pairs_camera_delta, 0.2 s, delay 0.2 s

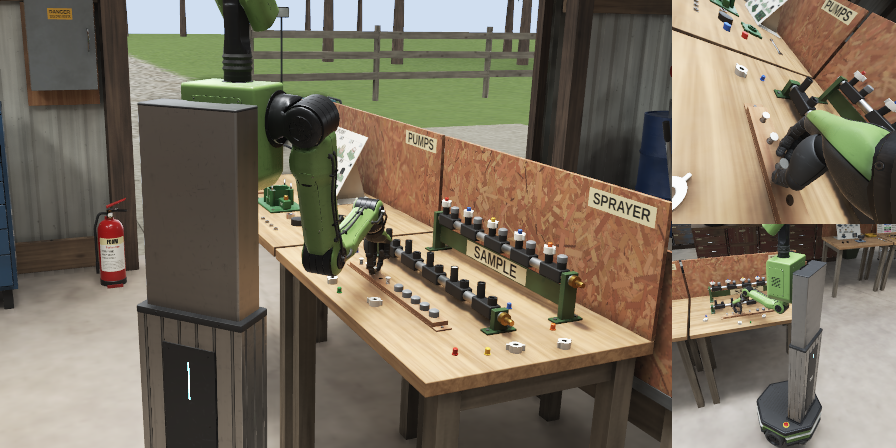R 108 125 2222, -2 96 26, 38 -24 89, 21, tips 15 29 125, 23 64 126, 6 65 125, -10 40 66. Base. Camera 743, 2 -96 -27

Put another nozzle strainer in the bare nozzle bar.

position x=+0 y=+0 z=+0 rotation rx=+0.0 ry=+0.1 rz=-0.1 grip=-12 thumb thumb_x=+0 thumb_y=+6 thumb_z=-1 index index_x=+0 index_y=-6 index_z=-1 middle middle_x=+0 middle_y=-4 middle_z=+0 ring ring_x=+0 ring_y=+0 ring_z=+0 | base forward=+0 left=+0 turn_left=+0.0
